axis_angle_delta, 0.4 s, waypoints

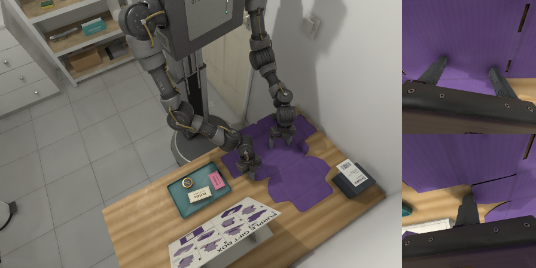R 570 -117 755, 42 -6 -91, 15 99 0, 0. L 529 125 757, 20 -10 -98, 45 89 0, 84. Base. Camera 778 -504 1851, -44 27 -86, 61 79 -6

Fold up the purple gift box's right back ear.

right position: 0.2 0.7 0.9; rotation: 0.20 0.91 0.37 0.1
left position: -0.4 0.0 -1.1; rotation: 0.37 0.66 -0.66 0.7; gripper: 8.4
base: 0.0 0.0 0.0
